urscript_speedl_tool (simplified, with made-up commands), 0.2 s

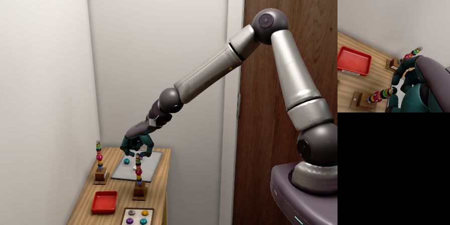R -111 687 1177, 0 100 -1, -94 0 33, 7, tips 15 31 106, 21 62 108, 6 44 76, -10 41 68, -21 40 61. Base. Camera 829, -1 41 91, 100 2 0

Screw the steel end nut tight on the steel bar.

speedl(in_tool([0.000, 0.000, 0.000, 0.00, 0.00, 0.00]), a=5)
rq_move(243)
set_thumb([-0.027, 0.008, -0.001])
set_index([0.027, -0.014, -0.001])
set_middle([0.000, 0.000, 0.000])
set_ring([0.000, 0.000, 0.000])
set_little([0.000, 0.000, 0.000])
set_base([0.000, 0.000, 0.00])
